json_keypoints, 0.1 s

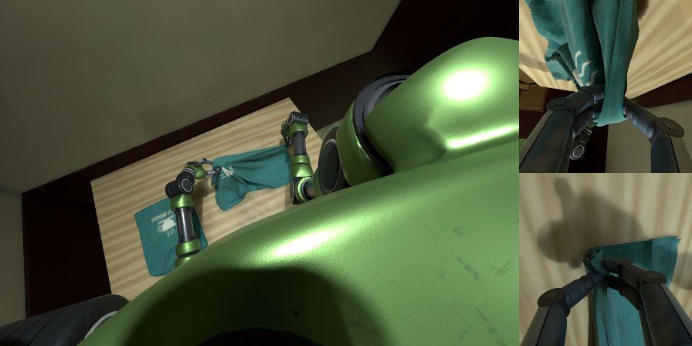R 443 -447 92, -22 1 -97, -97 6 23, 0, tips 0 -8 144, 12 4 146, -12 5 146. L 480 -24 194, 6 -73 -68, 99 11 -2, 6, tips 0 19 145, 12 -5 148, -12 -4 146. Base. Camera 85 -27 975, 31 -19 -93, -52 -85 0
{"right": {"points": [470.0, -448.1, 209.3, 452.7, -447.7, 90.2, 433.3, -446.4, 94.7], "thumb": [0.0, -8.0, 143.9], "index": [11.5, 4.4, 145.6], "middle": [-11.5, 4.8, 145.7]}, "left": {"points": [472.1, 63.4, 275.5, 492.7, -22.5, 193.3, 466.9, -25.4, 193.9], "thumb": [0.0, 18.8, 144.7], "index": [11.5, -4.7, 147.5], "middle": [-11.5, -3.8, 146.2]}, "base": [0.0, 0.0, 0.000]}

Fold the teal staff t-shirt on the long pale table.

{"right": {"points": [468.9, -449.4, 209.3, 451.7, -448.8, 90.1, 432.3, -447.5, 94.6], "thumb": [0.0, 18.0, 127.5], "index": [11.5, -16.2, 134.0], "middle": [-11.5, -16.1, 133.8]}, "left": {"points": [473.5, 60.3, 291.5, 492.9, -27.1, 211.0, 473.0, -29.3, 211.0], "thumb": [0.0, -8.9, 130.4], "index": [11.5, 18.7, 133.9], "middle": [-11.5, 18.1, 133.5]}, "base": [0.1, -0.1, -0.001]}
